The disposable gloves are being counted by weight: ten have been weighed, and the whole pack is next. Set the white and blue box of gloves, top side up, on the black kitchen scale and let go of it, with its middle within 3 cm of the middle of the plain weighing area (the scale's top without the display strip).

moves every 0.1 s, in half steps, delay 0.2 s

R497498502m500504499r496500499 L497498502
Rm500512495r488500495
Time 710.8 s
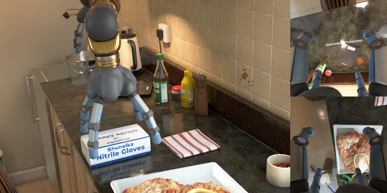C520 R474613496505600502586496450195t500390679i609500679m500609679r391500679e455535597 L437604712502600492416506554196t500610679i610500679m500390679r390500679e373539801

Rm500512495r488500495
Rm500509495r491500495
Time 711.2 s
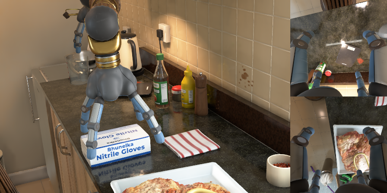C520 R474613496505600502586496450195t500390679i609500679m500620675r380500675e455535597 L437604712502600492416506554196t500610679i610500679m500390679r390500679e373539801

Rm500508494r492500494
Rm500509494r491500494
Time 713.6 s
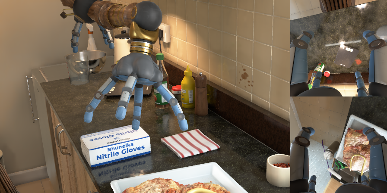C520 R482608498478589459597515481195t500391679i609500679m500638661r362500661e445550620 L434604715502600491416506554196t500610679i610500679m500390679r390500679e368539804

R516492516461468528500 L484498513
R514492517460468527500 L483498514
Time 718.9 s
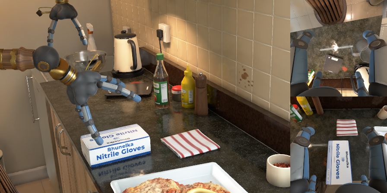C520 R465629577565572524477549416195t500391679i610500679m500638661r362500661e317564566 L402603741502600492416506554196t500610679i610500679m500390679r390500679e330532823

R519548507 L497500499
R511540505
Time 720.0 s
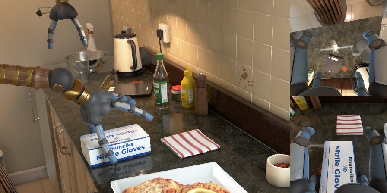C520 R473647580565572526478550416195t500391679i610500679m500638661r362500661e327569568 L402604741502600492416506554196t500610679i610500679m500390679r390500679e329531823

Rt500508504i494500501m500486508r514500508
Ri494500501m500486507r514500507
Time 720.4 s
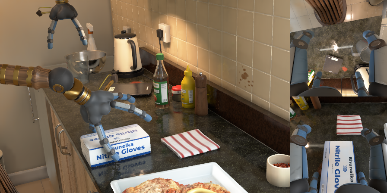C520 R473647580565572526478550416195t500384675i603500680m500625670r375500670e327569568 L402604741502600492416506554196t500610679i610500679m500390679r390500679e329531823

Rt500502500i495500500m500486505r514500505
Rt500502500i495500500m500486504r514500504
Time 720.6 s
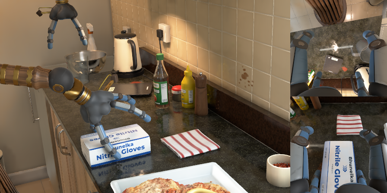C520 R473647580565572526478550416195t500389678i598500681m500615675r385500675e327569568 L402604741502600492416506554196t500610679i610500679m500390679r390500679e329531823

Rt500504501m500485504r515500504
R498498501t500507502i495500500m500485504r515500504
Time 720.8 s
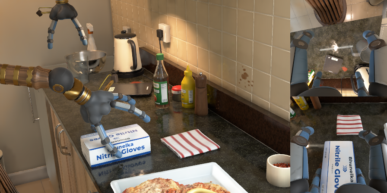C520 R473647580565572526478550416195t500390678i596500681m500608678r392500678e327569568 L402604741502600492416506554196t500610679i610500679m500390679r390500679e329531823

Rt500507502i495500500m499485503r515500503
Rt500507502m497485503r515502503
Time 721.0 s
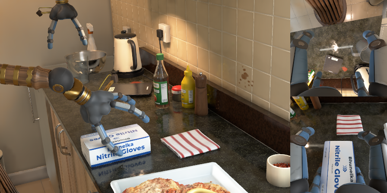C520 R473647580564572526478550416189t500392678i592500681m500600680r400500680e327569568 L402604741502600492416506554196t500610679i610500679m500390679r390500679e329531823

Rt500506501i496500499r514505502
Rt500506500i496500499m495489502r511506502
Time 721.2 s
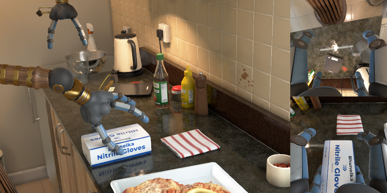C520 R473647580565572526479550416180t500397680i589500681m502596681r405497681e327569568 L402604741502600492416506554196t500610679i610500679m500390679r390500679e329531823

Rt500505500i496500499
Rt500505500i496500499
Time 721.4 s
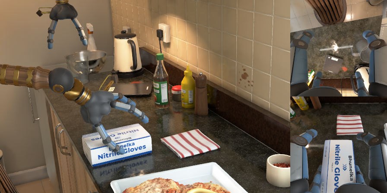C520 R473647580565572526479550416175t500399680i588500681m503594681r407497681e327569568 L402604741501600492416506554196t500610679i610500679m500390679r390500679e329531823

R497494499
hold
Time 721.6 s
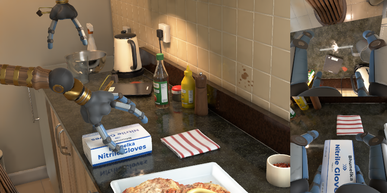C520 R473647580565572526479550416171t500403680i585500680m503594681r407497681e327569568 L402604741501600492416506554196t500610679i610500679m500390679r390500679e329531823

hold
R497476499
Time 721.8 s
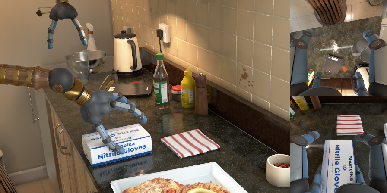C520 R473647580565572526479550416167t500407681i582500679m503594681r407497681e327569568 L402604741502600492416506554196t500610679i610500679m500390679r390500679e329531823

R497454502e493494493
R497444507
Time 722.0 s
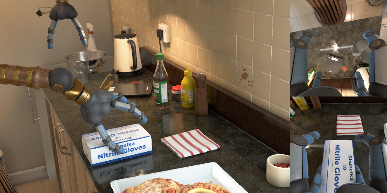C520 R473646580565572526479550416167t500407681i581500679m503594681r407497681e327569568 L402604741502600492416506554196t500610679i610500679m500390679r390500679e329531823

R498446511
R498466508
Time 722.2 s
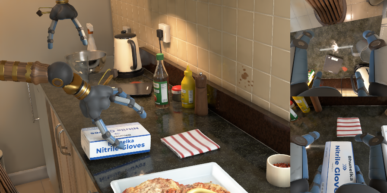C520 R473641580565572526479550416167t500407681i581500679m503594681r407497682e326569568 L402604741501600492416506554196t500610679i610500679m500390679r390500679e329531823

hold
hold
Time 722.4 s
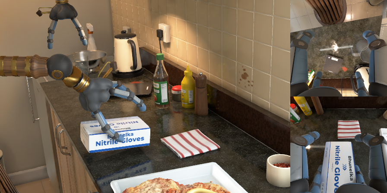C520 R473635582565572526479550416167t500407681i581500679m503594681r407497682e325568568 L402604741502600492416506554196t500610679i610500679m500390679r390500679e329531823

R497496499
R495496503
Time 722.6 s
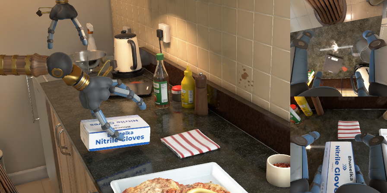C520 R473635582565572526478550416167t500407681i581500679m503594681r407497682e325568568 L402604741502600491416506554196t500610679i610500679m500390679r390500679e329531823

R492490527500494500500
R489484555500488500500e500498493
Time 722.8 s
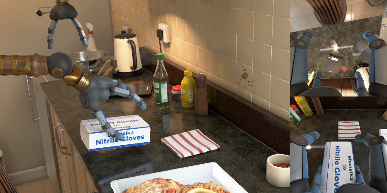C520 R473635582565572526479550416167t500407681i581500679m503594681r407497682e325568568 L402604741501600492416506554196t500610679i610500679m500390679r390500679e329531823

R485482582500484500500e500498493
R482482599502480499500e503500498
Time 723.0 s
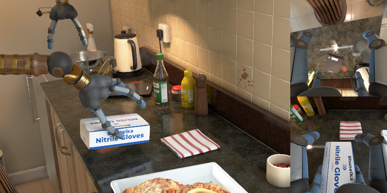C520 R473634586564571528481550415167t500407681i581500679m503594681r407497682e324568568 L402604741501600492416506554196t500610679i610500679m500390679r390500679e329531823

R484482606501478497500e507502500
R485484608501478497500e513504501
